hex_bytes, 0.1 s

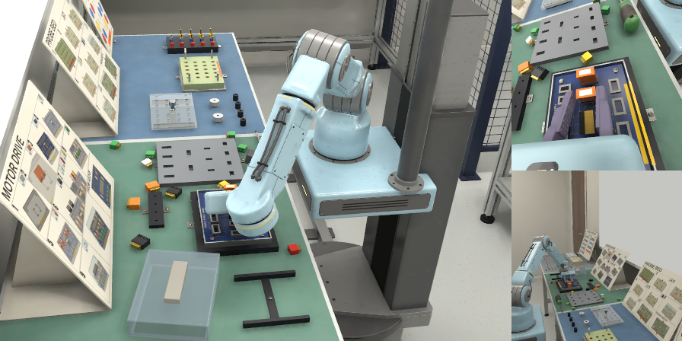R -8 804 1136, -14 47 87, 99 0 16, 32. Base. Camera 852, 2 54 84, 100 -4 0

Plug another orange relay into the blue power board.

8138027F88008008006BD800800800
